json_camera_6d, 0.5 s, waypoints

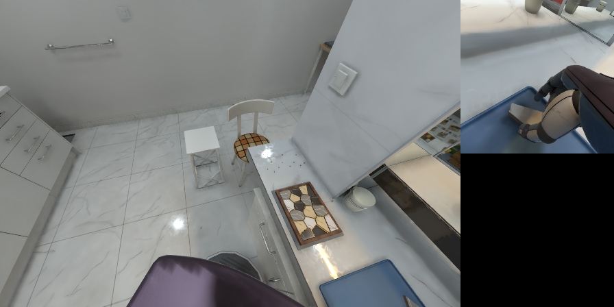R 661 677 338, 30 39 87, 64 59 -48, 23, tips 13 14 104, 13 64 105, 5 36 63, -8 34 55, -18 33 50. Base. Camera 727, 0 -62 -78
{"arm": {"position": [0.661, 0.677, 0.338], "rotation": [0.707, -0.703, 0.075, 0.642, 0.594, -0.484], "gripper": 0.023, "thumb": [0.013, 0.014, 0.104], "index": [0.013, 0.064, 0.105], "middle": [0.005, 0.036, 0.063], "ring": [-0.008, 0.034, 0.055], "little": [-0.018, 0.033, 0.050]}, "base": [0.000, 0.000, 0.000]}

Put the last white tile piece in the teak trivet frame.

{"arm": {"position": [0.662, 0.680, 0.339], "rotation": [0.712, -0.698, 0.074, 0.635, 0.596, -0.491], "gripper": 0.023, "thumb": [0.012, 0.015, 0.104], "index": [0.013, 0.064, 0.105], "middle": [0.005, 0.036, 0.063], "ring": [-0.008, 0.034, 0.055], "little": [-0.018, 0.033, 0.050]}, "base": [0.000, 0.000, 0.000]}
